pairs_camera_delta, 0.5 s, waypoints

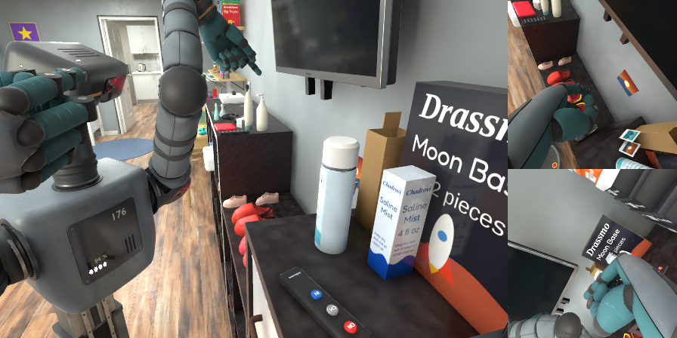R -156 -77 247, 25 -51 82, 96 20 -17, 0, tips 21 44 80, 17 47 124, 6 44 74, -10 40 66, -22 39 59. L -2 -235 656, 66 75 -4, -5 -2 -100, 0, tips 33 -79 95, 29 -110 121, 5 -41 64, -10 -38 59, -22 -37 55. Camera 392, -1 -92 -39

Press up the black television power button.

R: position x=+1 y=+0 z=+0 rotation rx=-0.1 ry=+0.0 rz=+0.0 thumb thumb_x=+0 thumb_y=+0 thumb_z=+0 index index_x=+0 index_y=+0 index_z=+0 middle middle_x=+0 middle_y=+0 middle_z=+0 ring ring_x=+0 ring_y=+0 ring_z=+1 little little_x=+0 little_y=+0 little_z=+0 | L: position x=+71 y=+23 z=+21 rotation rx=-9.0 ry=+13.0 rz=-5.1 thumb thumb_x=+0 thumb_y=+1 thumb_z=+0 index index_x=+0 index_y=+0 index_z=+0 middle middle_x=+0 middle_y=+0 middle_z=+0 ring ring_x=+0 ring_y=+0 ring_z=-1 little little_x=+0 little_y=+0 little_z=-1
